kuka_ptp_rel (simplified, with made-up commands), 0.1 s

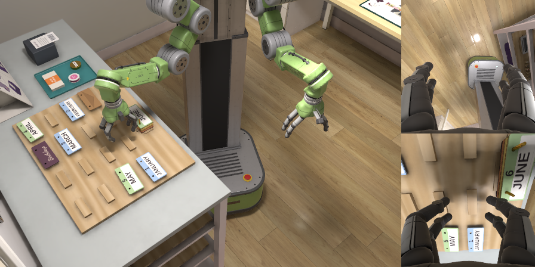R joints 54 -44 75 82 117 151 -51, 253 -436 87, -1 0 -100, -41 91 1, 68, tips 18 -42 146, 18 42 147, -18 42 147, -18 -42 147. L joints 7 -42 82 74 61 -148 144, 394 234 98, 0 0 -100, 0 -100 0, 126, tips 18 74 147, 18 -74 147, -18 -74 147, -18 74 147. Torso joints 710. Base. Camera 1338 -324 1285, -64 11 -76, 20 98 -2

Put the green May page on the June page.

R: PTP_REL {A1 -2.99, A2 4.40, A3 -1.94, A4 -2.62, A5 0.10, A6 0.03, A7 3.34}
R: GRIP(68.3)
L: PTP_REL {A1 -0.03, A2 0.03, A3 -0.05, A4 0.01, A5 -0.04, A6 0.03, A7 0.00}
